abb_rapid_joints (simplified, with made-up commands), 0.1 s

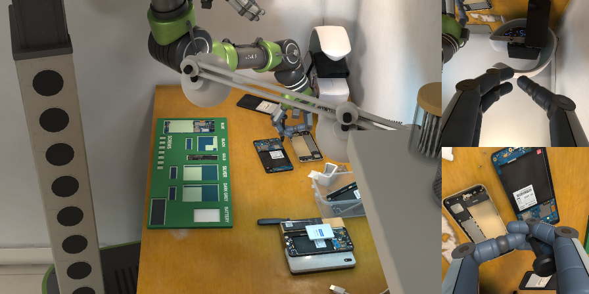R joints -28 7 66 -28 -55 -119, 461 -49 45, -16 6 -99, -92 35 16, 0, tips 0 4 125, 12 -1 128, -12 4 127. L joints -18 -31 128 -46 -57 -61, 438 165 302, 71 -29 -64, 35 94 -4, 4, tips 0 11 146, 12 -10 147, -12 -10 147. Torso joints 792. Base. Camera -116 -1398 1054, 23 78 -58, 96 -28 0
T_ROB_R: MoveAbsJ [-27.7,6.5,66.1,-27.9,-54.8,-118.8], v10, fine, tool0;
T_ROB_R: g_MoveTo 0.0;
T_ROB_R: Set_thumb [0.0,4.1,124.6];
T_ROB_R: Set_index [11.5,-1.4,128.2];
T_ROB_R: Set_middle [-11.5,3.6,127.4];
T_ROB_L: MoveAbsJ [-18.2,-31.2,128.2,-45.8,-56.7,-60.5], v10, fine, tool0;
T_ROB_L: g_MoveTo 4.2;
T_ROB_L: Set_thumb [0.0,10.9,145.7];
T_ROB_L: Set_index [11.5,-10.3,146.7];
T_ROB_L: Set_middle [-11.5,-10.3,146.5];
Set_torso [791.7];
Set_base [0.0,0.0,0.0];

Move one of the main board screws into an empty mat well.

T_ROB_R: MoveAbsJ [-26.4,5.2,67.4,-12.4,-42.7,-156.8], v800, fine, tool0;
T_ROB_R: Set_thumb [0.0,18.2,111.9];
T_ROB_R: Set_index [11.5,-15.3,118.6];
T_ROB_R: Set_middle [-11.5,-7.1,120.6];
T_ROB_L: g_MoveTo 4.6;
T_ROB_L: Set_thumb [0.0,11.7,146.2];
T_ROB_L: Set_index [11.5,-10.8,146.6];
T_ROB_L: Set_middle [-11.5,-10.4,146.5];
Set_base [-0.1,0.0,0.0];
